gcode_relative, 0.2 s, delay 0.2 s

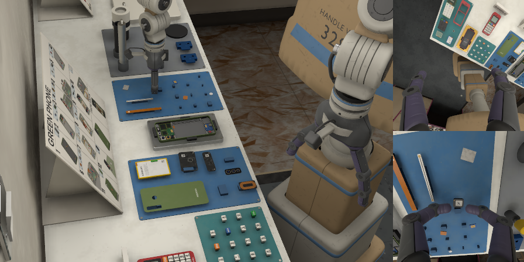R 139 -588 15, 0 0 -100, -64 -77 0, 25, tips 0 -21 130, 0 20 130. L 386 136 416, 0 0 -100, 0 -100 0, 126, tips 0 75 146, 0 -74 147. Base. Camera 1002 404 1096, -53 -49 -69, -72 69 6

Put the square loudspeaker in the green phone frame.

T1 G91 G1 X0.6 Y0.1 Z-3.8
